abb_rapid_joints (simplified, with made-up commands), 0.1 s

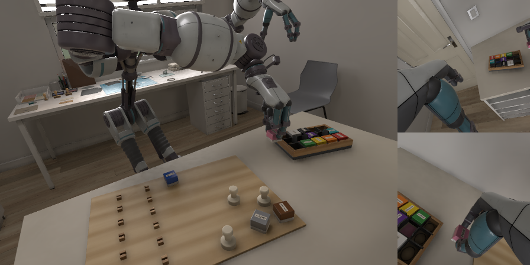R joints 129 21 -109 99 60 -85 110, 789 15 103, 2 -1 -100, 88 -47 2, 15, tips 22 33 153, 23 83 155, 9 55 81. L joints 85 88 -31 127 82 -83 39, 564 423 323, 0 0 -100, -100 0 0, 119, tips 22 14 152, 30 -130 154, 6 -130 154. Torso joints 418. Camera 1090 -558 425, -67 59 -44, 70 71 -10
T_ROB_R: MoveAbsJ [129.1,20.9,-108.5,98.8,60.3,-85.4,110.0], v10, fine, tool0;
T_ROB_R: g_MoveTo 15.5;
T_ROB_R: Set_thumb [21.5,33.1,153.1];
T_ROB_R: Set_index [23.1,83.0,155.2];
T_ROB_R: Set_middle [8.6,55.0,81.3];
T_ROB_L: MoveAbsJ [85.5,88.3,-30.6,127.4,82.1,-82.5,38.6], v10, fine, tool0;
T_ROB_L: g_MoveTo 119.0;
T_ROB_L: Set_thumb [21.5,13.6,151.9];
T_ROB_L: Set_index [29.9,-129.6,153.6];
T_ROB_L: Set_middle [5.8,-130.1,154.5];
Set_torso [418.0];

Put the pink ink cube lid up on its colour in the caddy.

T_ROB_R: MoveAbsJ [127.5,13.8,-107.4,91.6,61.1,-87.0,111.4], v400, fine, tool0;
T_ROB_R: g_MoveTo 0.4;
T_ROB_R: Set_thumb [22.3,39.7,152.5];
T_ROB_R: Set_index [23.9,76.3,153.9];
T_ROB_R: Set_middle [8.6,54.5,81.6];
T_ROB_L: MoveAbsJ [84.7,88.7,-30.4,127.5,82.1,-81.9,38.7], v40, fine, tool0;
Set_torso [420.8];
